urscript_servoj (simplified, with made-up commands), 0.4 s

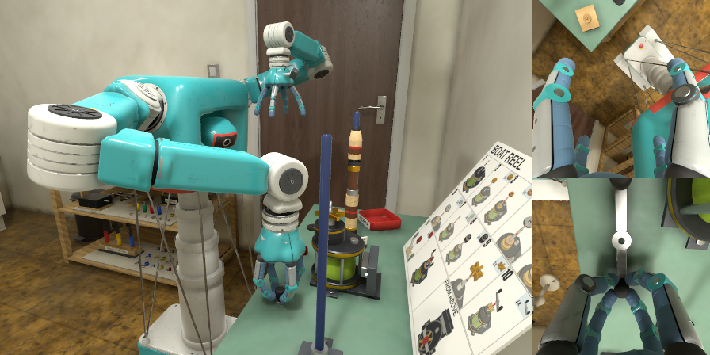R joints 52 76 -61 109 -99 78 -91, 416 -380 25, -1 -1 -100, 72 -70 -1, 15, tips 0 -14 124, 16 0 123, 0 15 124, -15 0 123. L joints 105 44 -55 123 -61 99 17, 275 84 307, 0 0 -100, 0 -100 0, 126, tips 0 73 123, 73 0 123, 0 -73 123, -73 0 123. Torso joints 365. Base. Camera 560 -841 372, -33 91 -27, 94 33 -2
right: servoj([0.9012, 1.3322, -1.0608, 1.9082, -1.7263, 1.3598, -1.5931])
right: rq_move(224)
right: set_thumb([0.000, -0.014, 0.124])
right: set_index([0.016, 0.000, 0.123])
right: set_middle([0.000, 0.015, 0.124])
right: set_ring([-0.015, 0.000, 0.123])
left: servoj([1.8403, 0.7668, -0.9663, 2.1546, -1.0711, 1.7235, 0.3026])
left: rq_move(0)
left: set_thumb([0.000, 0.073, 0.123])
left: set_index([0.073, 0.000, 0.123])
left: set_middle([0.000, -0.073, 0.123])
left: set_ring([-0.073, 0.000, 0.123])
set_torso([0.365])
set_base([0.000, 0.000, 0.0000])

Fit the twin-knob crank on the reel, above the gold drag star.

right: rq_move(255)
right: set_thumb([0.000, 0.002, 0.116])
right: set_index([-0.004, 0.000, 0.113])
right: set_middle([0.000, -0.007, 0.112])
right: set_ring([0.004, 0.000, 0.113])
